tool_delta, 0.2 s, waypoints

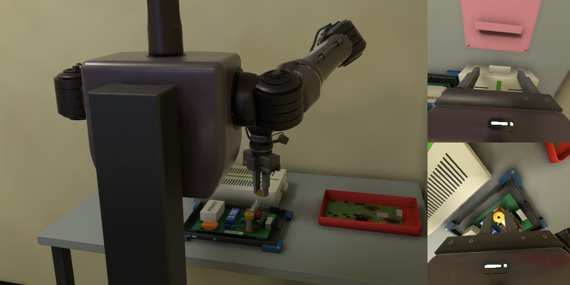R 125 569 1321, 0 100 -1, 64 0 -77, 24. L -79 579 1562, 0 100 0, 29 0 96, 85. Base. Camera 1503, -1 30 95, 100 3 0

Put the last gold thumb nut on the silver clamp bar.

R490500501500500500496 L500500500 B500500500
